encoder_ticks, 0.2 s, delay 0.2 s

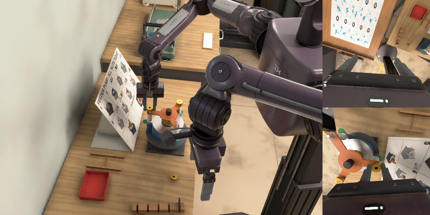R joints 90 61 -118 95 -62 -3 -142, 451 -348 191, 0 0 -100, 100 -8 0, 29. L joints 161 48 -142 112 -85 41 135, 415 298 541, 0 0 -100, 0 -100 0, 110. Torso joints 921. Base. Camera 611 836 1245, -13 -74 -66, -99 14 4
3068,2739,706,3130,1344,2016,434,29,3885,2597,431,3325,1084,2511,3583,110,921,0,0,2048

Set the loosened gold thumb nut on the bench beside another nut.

3090,2749,722,3157,1308,2019,470,0,3886,2598,431,3325,1084,2511,3583,110,921,0,0,2048
